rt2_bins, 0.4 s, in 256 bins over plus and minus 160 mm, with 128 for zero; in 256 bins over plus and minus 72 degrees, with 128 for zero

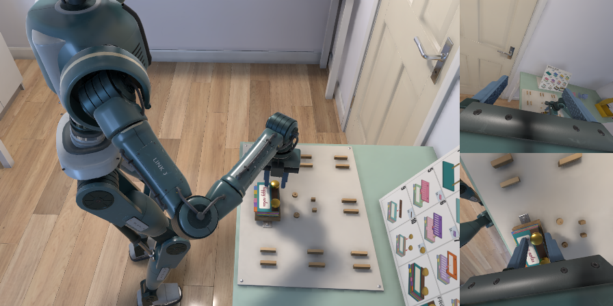R 417 -303 64, 0 1 -100, 91 -42 -1, 34. L 436 99 562, 72 -60 -36, -54 -80 26, 110. Base. Camera 105 -922 915, 19 66 -73, 95 -30 -1

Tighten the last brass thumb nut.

0 121 107 171 128 128 128 92 128 128 128 128 128 128 0 128 128 128
